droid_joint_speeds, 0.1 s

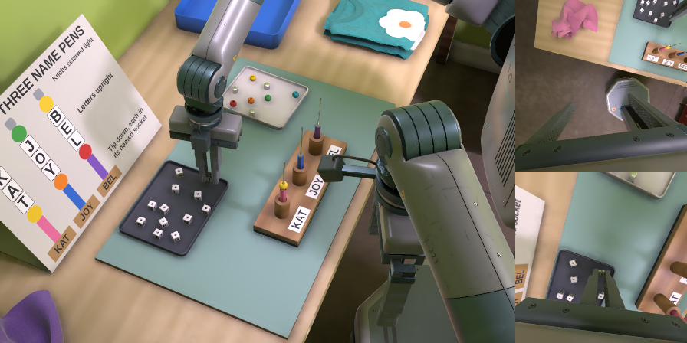R joints 105 19 -121 91 -75 64 -14, 639 -88 48, 0 0 -100, -98 20 0, 14. L joints 132 63 -94 133 127 -101 73, 364 300 332, 0 0 -100, 0 -100 0, 128. Torso joints 625. Base. Camera 513 771 1098, 2 -64 -77, -100 -3 0

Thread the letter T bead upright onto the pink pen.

[0.33, 0.05, 0.27, 0.38, 0.16, 0.27, -1.38, 0.92, 0.00, 0.00, 0.00, 0.00, 0.00, 0.00, 0.00, 0.00, 0.000, 0.000, 0.000, 0.00]
